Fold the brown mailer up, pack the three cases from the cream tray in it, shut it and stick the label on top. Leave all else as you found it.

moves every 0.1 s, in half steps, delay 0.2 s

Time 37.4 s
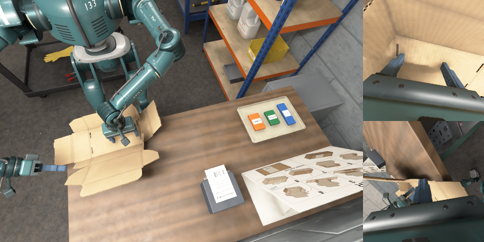C563 R393684288577563511436575519000e312631345 L444692325500600500405500470088e494613375

R527504491
R505502496
hold
hold
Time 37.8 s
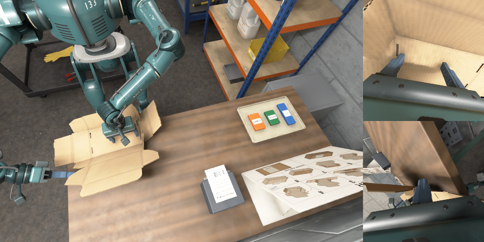C563 R402685285579561510438576519000e322634341 L444693325500600500405500470088e494613375

hold
R502504495
R501504493
R502504495
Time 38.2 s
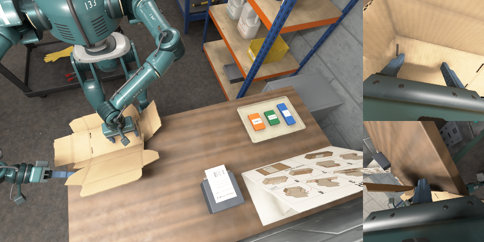C563 R402685285578561510438576519000e322634341 L444693325500600500405500470088e494613375

hold
hold
R507502519502500499500
R510502544
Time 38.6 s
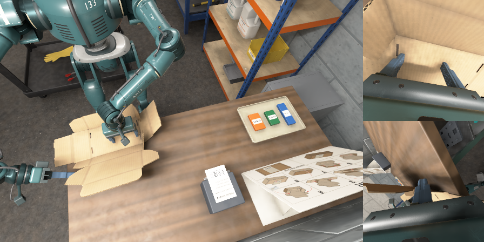C563 R402685284578561510438576519000e323634341 L444693325500600500405500470088e494613375

R498502556
R491504564503498501500
R496504564502498504500
R507504561501500506500e467480514
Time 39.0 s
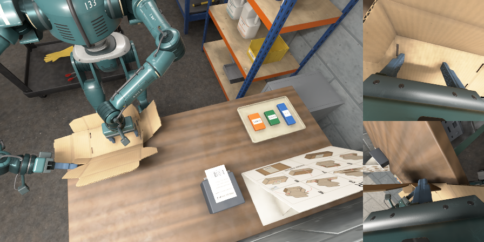C563 R402685294579561510439576519000e315634344 L444693325500600500405500470088e494613375

R527504551498500510500
R545504538496498515500
R559504520496498515500
R563504503498500510500
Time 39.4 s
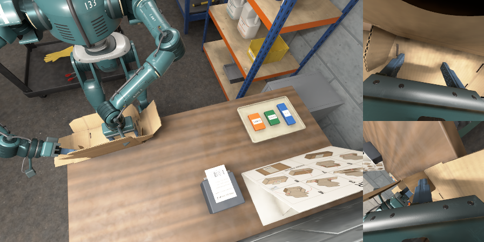C563 R406685307575565509434573518000e308630347 L444693325500600500405500470088e494613375

R562502481500500504500
R552502475
R496500502503500496500
R438500537503500492500
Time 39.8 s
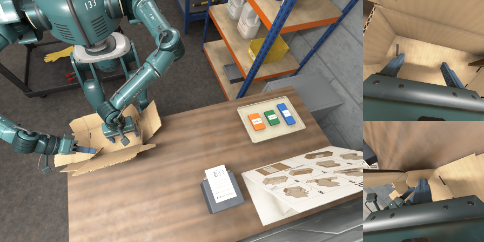C563 R420685306571570508430569517000e320628340 L444693325500600500405500470088e494613375

R400500542502498495500e405490548
R392500539504496500500e411486554
R395500553509492505500 L501532502
R399504576510490506500
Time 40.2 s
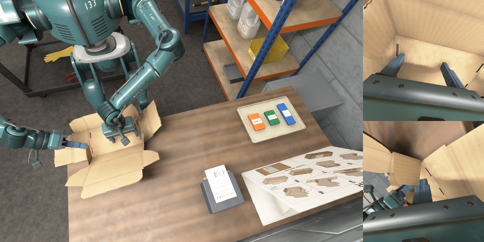C563 R402684315573568510431571517000e303627349 L444693325500600500405500470088e494613375

R402504587510488506500
R413504591510488506500
R466506590
R520510579504496503500
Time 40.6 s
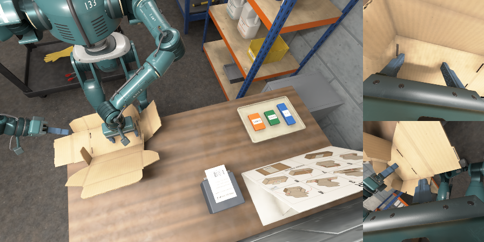C563 R383684330569570518427567516000e290625361 L444693325500600500405500470088e494613375

R529508546
hold
R502502499
hold
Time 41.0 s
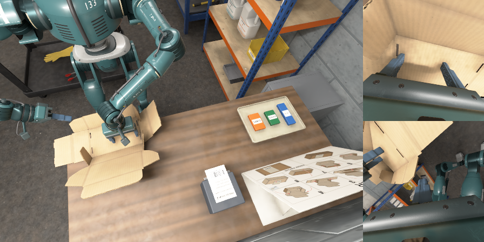C563 R384685344567571521426566516000e285624367 L444693325500600500405500470088e494613375

R504502494
R518502482
R534502468e526500465
R532502451
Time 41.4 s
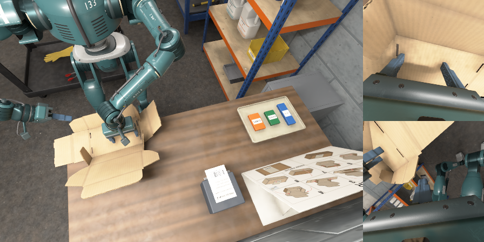C563 R385685344567571521426565516000e285624367 L444693325500600500405500470088e494613375

R524502440
R529502440
R541502447
R551502464
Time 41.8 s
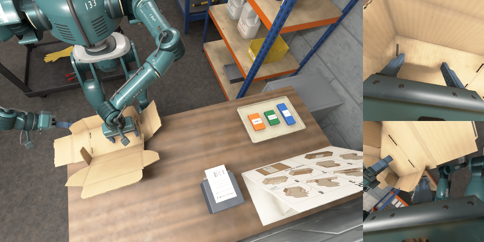C563 R392685332567571522426565516000e294625357 L444693325500600500405500470088e494613375

R560502482
R560504504e537498471
R558504523
R546502540
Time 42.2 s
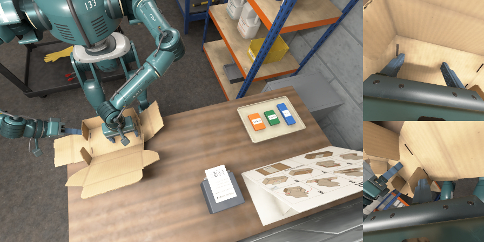C563 R404685329567571522426565516000e303626349 L444693325500600500405500470088e494614375

R530502539
R500502491503500496500
R473500440504500494500
R439500429499498498500
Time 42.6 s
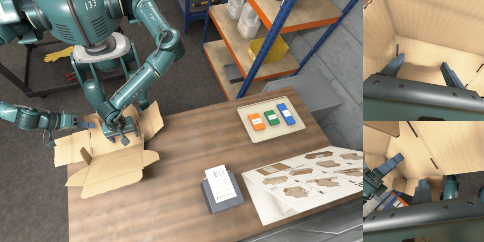C563 R410684334568570522427566516000e306626348 L444693325500600500405500470088e494614375

R413500444495496504500
R392498461488490512500e452478534
R384498476482484518500e453470536
R381496480479484521500
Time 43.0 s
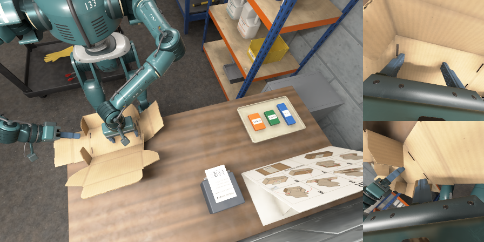C563 R395684323567571522426566513000e301627351 L444693325500600500405500470088e494614375

R382502481480484523500
R404530500485486520500
R427552515489490514500
R460542515493494508500
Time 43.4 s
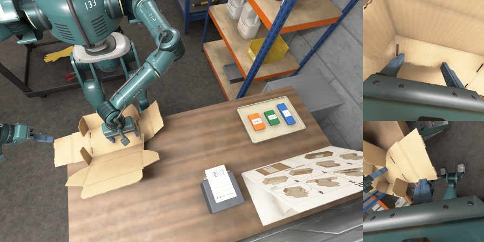C563 R370684319553583517416554494000e291622360 L444693325500600500405500470088e494613375

R488518503
R501504497501500502500
hold
R503506496
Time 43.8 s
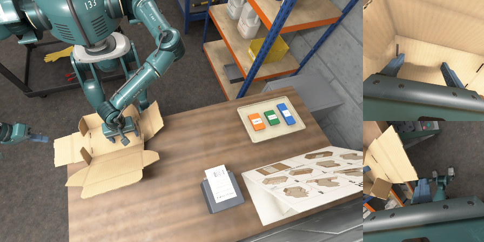C563 R363690322548587515414550489000e287622365 L444693325500600500405500470088e494613375

R505524497
R509542500
R513546500
R516538497
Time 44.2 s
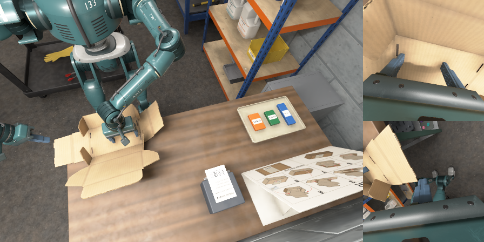C563 R363693322548587515414549489000e287623364 L444693325500600500405500470088e494613375

R520514495
R521486492
R519454493e502480495
R518434496
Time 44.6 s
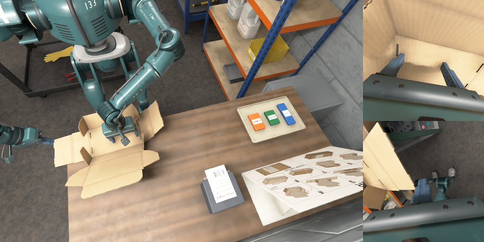C563 R367698322548587515414549489000e290625361 L444693325500600500405500470088e494613375

R530424497
R539428499
R548434503
R555438509
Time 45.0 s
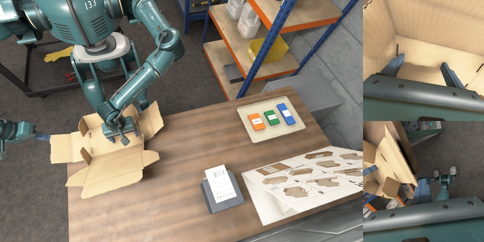C563 R371684322547587515414549489000e290621361 L444693325500600500405500470088e494613375

R560446513
R563452516
R569460518e534480468 Le498514501
R572468521
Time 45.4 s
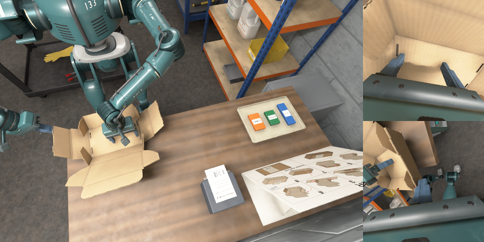C563 R384670325548587515414549489000e295617355 L444693325500600500405500470088e494613375

R575478522
R577486521
R571496519
R562504514
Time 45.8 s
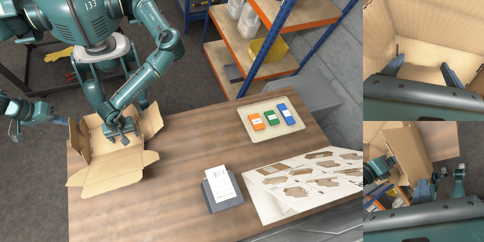C563 R398664330548587515414549489000e302614350 L444693325500600500405500470088e494613375

R551512513
R543516510e538496482
R537520509
R529516506
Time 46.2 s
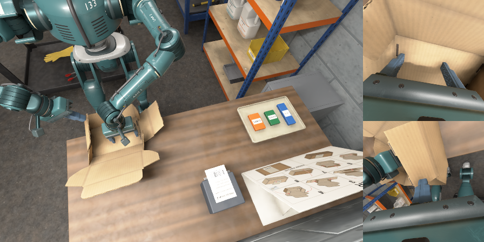C563 R411665333548587515414550489000e311614344 L444693325500600500405500470088e493613375

R490486494
R448454479
R422444471
R420456472
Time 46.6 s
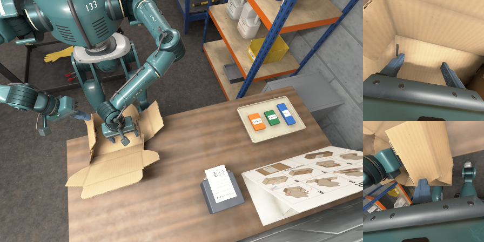C563 R412664334548586515414550489000e315613342 L444693325500600500405500470088e494614375

R448476480
R481494489
hold
R500502496
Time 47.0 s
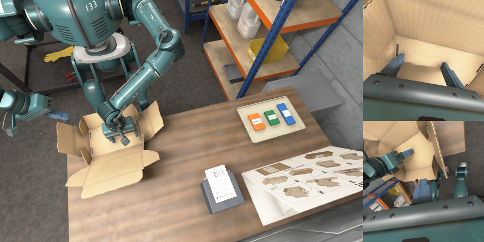C563 R398656330548586515414550489000e303612349 L444693325500600500405500470088e494614375

hold
L501530502
R501504488496500500500 L503490501
R502506477488504497500 L503438501
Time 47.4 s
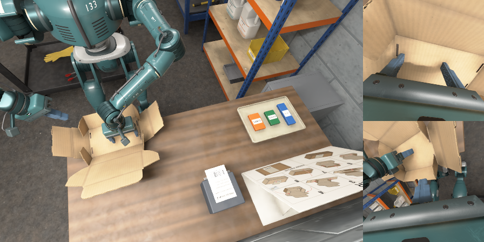C563 R398656330548586515414550489000e303612349 L444693325500600500405500470088e494614375

R501506475482506495500 L504390500498506501500e513442514
R499504479480506496500 L507380505499514498503e510436515
R499504476480506496500 L514414506499536498500e515458517
R501506475480506496500 L522460509500558500506e521484516
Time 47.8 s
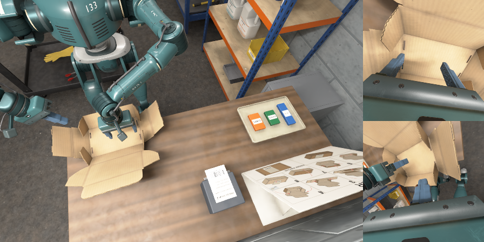C563 R399657325550586505415550487000e302612350 L445677325500600500404500473088e496608377

R501506475480506496500 L528486511502568499500e526498516
R502504477480506496500 L528492513501570497503e526502516
R501504475482504495500 L527498514499572498500e522504514
R501504475482506495500 L528498511499572498500e523504516
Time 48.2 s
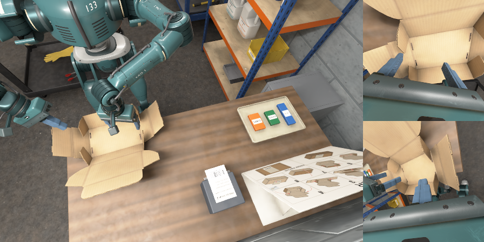C563 R399657319553584488416551482000e300612351 L450668328501600499402501522097e501602382

R499504476480506496500 L528496511499572498500e524504517
R499504476480506496500 L527496514501570497505e525504519
R499504476482506495500 L526496512501570497500e521504516
R500504478482506495500 L527498509500570500507e522504518
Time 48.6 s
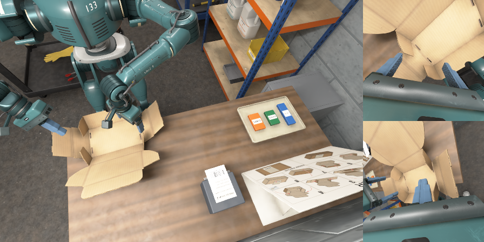C563 R399658314555580475417551478000e298613352 L456667330501600498428502569102e507603386

R500504478480506496500 L523512511500560500500
R500502478480506496500 L518528509499548498500
R501502484488504497500 L509526505499530498500
L504512500
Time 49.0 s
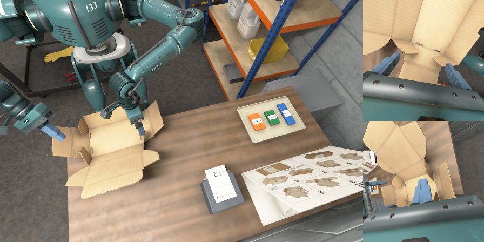C563 R399658310556574463417550475000e298614353 L460668332500600498461502592109e510604389

R499500498
hold
hold
hold
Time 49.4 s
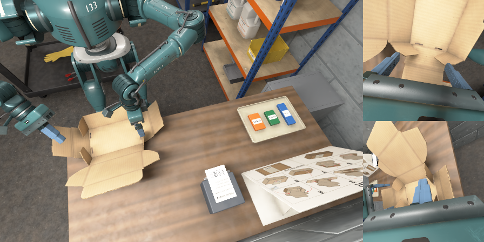C563 R399659308556572460417550474000e298615353 L461670333501600497470503595109e511606389

L498500501
R499500503 L499498503
hold
hold
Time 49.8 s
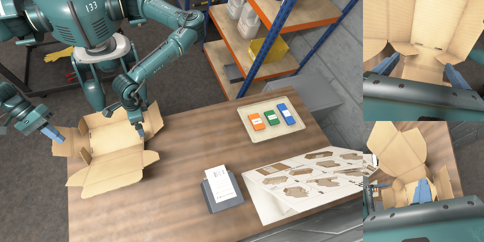C563 R399659308556572460417550474000e297615353 L461670333501600497470503595109e511606389

R500500500
hold
L498504501
L496512502
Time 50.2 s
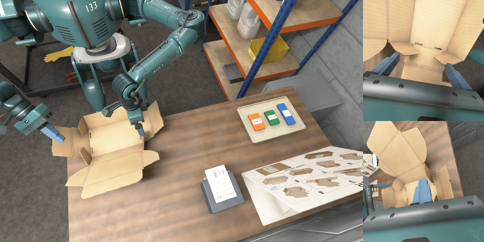C563 R399658308556572460417550474000e297615353 L461670333501600497470503595109e511606389

L497518504502500499497
L498520501
L497518499500500500485
L496512500498500501500
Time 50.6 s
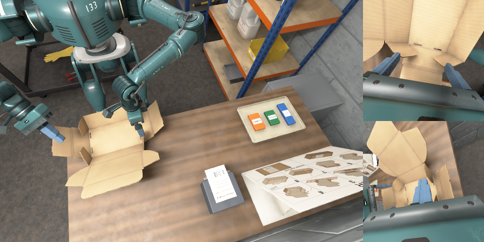C563 R399658308556572460417550474000e297615353 L461673334501600498470502595106e511607389

L494510501498502501482
L494512501
L494512501500500500482
L492512502500500500500
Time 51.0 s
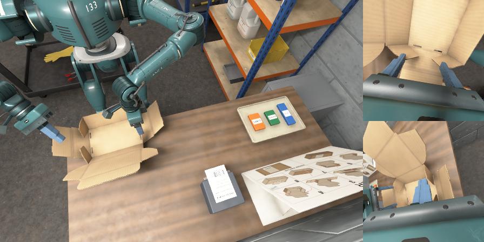C563 R399658309556572460417550474000e297615353 L460674333501600496470504595080e511608389

L491512500500500500481
L491514500500500500500
L494514501500500500482
L496516500500500500500
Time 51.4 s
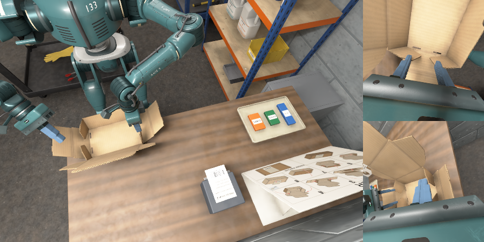C563 R399659309556572460417550474000e297615353 L458675333502600495470505595052e510608388

L496516500500500500482
L496518502
R503500492 L498518501503500501484
R508500476 L498522501
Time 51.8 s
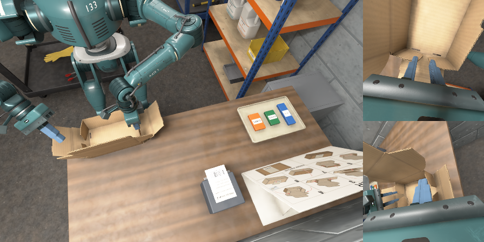C563 R399658309556572460417550474000e297615353 L457677334502600495470506595023e510609387

R513500463 L498522501504500503495
R517502456 L496522500
R516502455 L490522498503502501503
R514500455 L484524494
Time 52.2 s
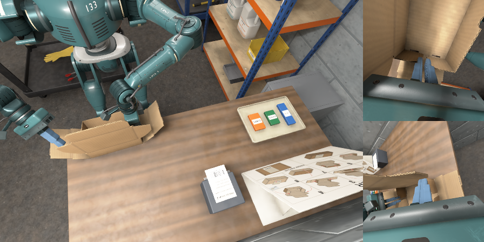C563 R401658303556572460417550474000e300615351 L457679334501600496469504595007e510610387

R512500461 L480524494503500501512e481504483
R507502477 L480524496
L479528499504500500517
L479524497
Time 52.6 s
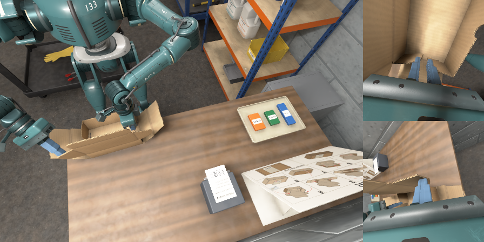C563 R404658295556572460417550474000e305615347 L453679332501600495470505595018e507610385

R482502500499500498511 L483526502
R435504503
R395512508500500500520 L499522507
R386530513
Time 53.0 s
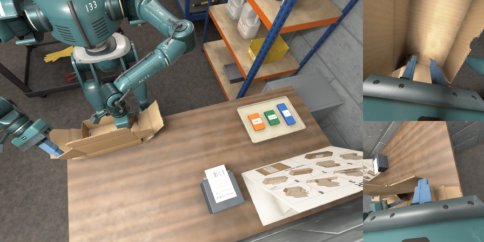C563 R400659295557572460418550474002e304615348 L448679330501600495470505595033e503610382

R408554516
R445590520e465516539
R478594519
R494552510
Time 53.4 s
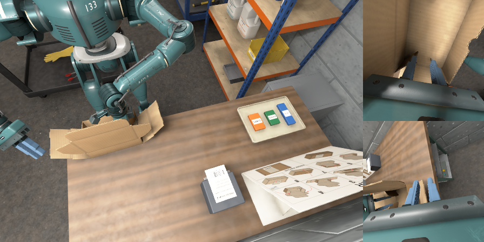C563 R378668298556572459418550474020e288619362 L448679330501600496470504595033e503610382

R499514503
R500502500
hold
R507498501
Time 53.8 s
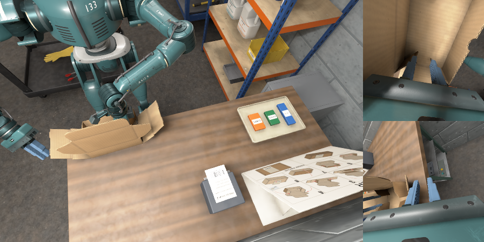C563 R377677300557572460418550474020e287621364 L448679330500600496470504595033e503610382

R526490508500502500500
R539480512500502500509
R537470511
R537466511500500500519
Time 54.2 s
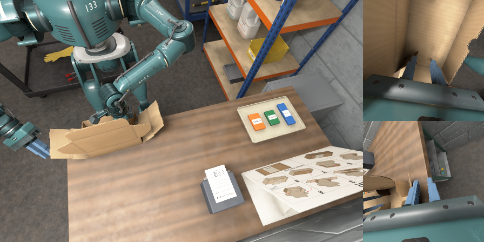C563 R380676302556572459417550475020e288621363 L448679330501600496470504595033e503610382

R544466512
R553472514499500503512
R561482515500500504500
R563494516498500505510
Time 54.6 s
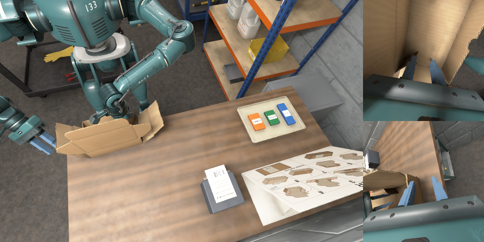C563 R389669304556572459417550475044e291619359 L448680330501600496470504595033e503610382

R565504515497500508500
R562516514498500510500e556496455
R558526514498500510500
R553536512497500512497
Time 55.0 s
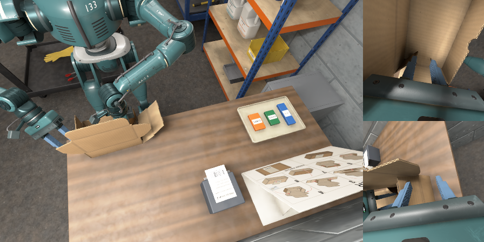C563 R404668308552574458415545474059e304619348 L448680330501600496470504595033e503610382

R545548510495500518500
R532550502494498520495
R519548498493498523500
R505546496492500526490
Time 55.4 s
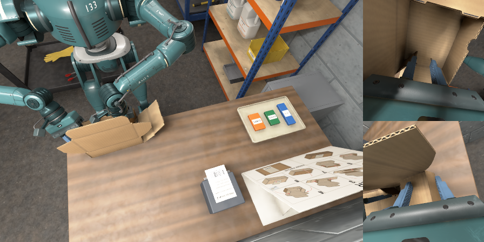C563 R413676310545578455411536473051e314620342 L448680331501600496470504595033e503610382

R494544492492500529500
R487542491492500530486
R484532490491500531500
R484516490492500529482
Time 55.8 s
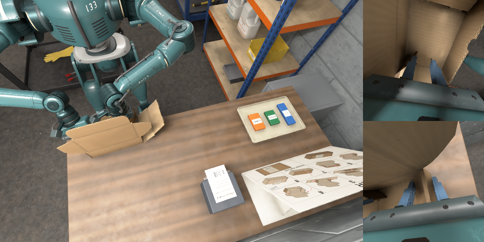C563 R414685309530582451406516471036e324622338 L448680331501600496470504595033e503610382

R485504492497502517500
R485500492500502509490
R488502494500502504490
R491502495500504504492
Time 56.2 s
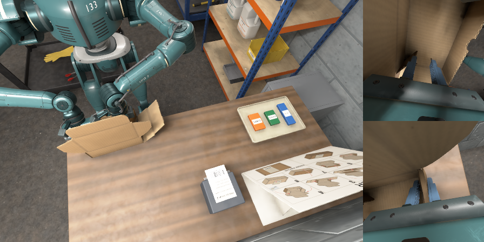C563 R412686309519583447405502469017e330621337 L448680331501600496470504595033e503610382

R493502495500504504492
R496504495500502504495
R497504495501502502495
R497504495501504502495
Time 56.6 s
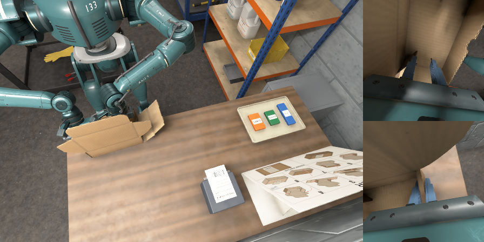C563 R411686308518583447405501470009e330620337 L448680331501600496470504595033e503610382

hold
hold
R498512496501504502508
R500520496
